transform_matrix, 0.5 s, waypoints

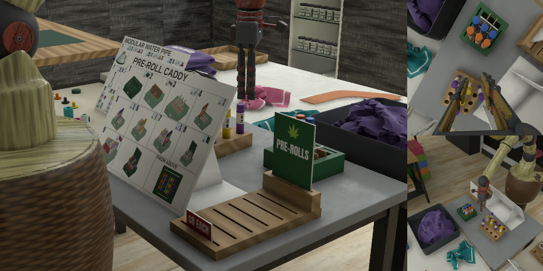R 651 250 189, 0 -1 -100, -64 -76 0, 34. Base. Camera -61 -1024 598, 39 85 -35, 91 -42 0
matrix: 0.764 -0.645 0.000 0.651 -0.645 -0.764 -0.006 0.250 0.004 0.004 -1.000 0.189; gripper: 0.034
base: 0.000 0.000 0.000

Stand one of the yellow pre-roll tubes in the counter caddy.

matrix: 0.709 -0.705 -0.003 0.622 -0.705 -0.709 0.000 0.311 -0.002 0.002 -1.000 0.158
